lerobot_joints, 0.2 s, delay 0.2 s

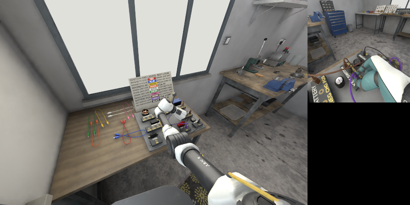R joints 47 1 35 -48 -91 155, 578 -391 62, 40 -45 -79, -75 -66 -1, 0, tips 14 36 124, 17 56 126, 6 45 63, -10 43 56, -22 42 50. Torso joints 372. Base. Camera 76 -9 666, 74 -20 -64, -25 -97 1
{"j1.pos": 47.2, "j2.pos": 1.1, "j3.pos": 34.8, "j4.pos": -48.4, "j5.pos": -90.9, "j6.pos": 154.6, "grip.pos": 0, "thumb_x.pos": 14.3, "thumb_y.pos": 36.2, "thumb_z.pos": 124.1, "index_x.pos": 17.1, "index_y.pos": 56.4, "index_z.pos": 125.5, "middle_x.pos": 6.3, "middle_y.pos": 45.0, "middle_z.pos": 63.0, "ring_x.pos": -10.3, "ring_y.pos": 43.0, "ring_z.pos": 55.7, "little_x.pos": -22.0, "little_y.pos": 41.9, "little_z.pos": 50.4, "t1.pos": 372.2, "forward.pos": 0.0, "left.pos": 0.0, "turn_left.pos": 0.0}

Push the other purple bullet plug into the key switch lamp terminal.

{"j1.pos": 47.4, "j2.pos": 1.1, "j3.pos": 34.1, "j4.pos": -47.9, "j5.pos": -90.7, "j6.pos": 154.6, "grip.pos": 1, "thumb_x.pos": 17.4, "thumb_y.pos": 59.5, "thumb_z.pos": 115.1, "index_x.pos": 20.1, "index_y.pos": 31.8, "index_z.pos": 114.6, "middle_x.pos": 6.2, "middle_y.pos": 45.0, "middle_z.pos": 63.0, "ring_x.pos": -10.4, "ring_y.pos": 43.2, "ring_z.pos": 55.5, "little_x.pos": -21.6, "little_y.pos": 41.9, "little_z.pos": 50.3, "t1.pos": 371.9, "forward.pos": -0.1, "left.pos": -0.3, "turn_left.pos": 0.0}
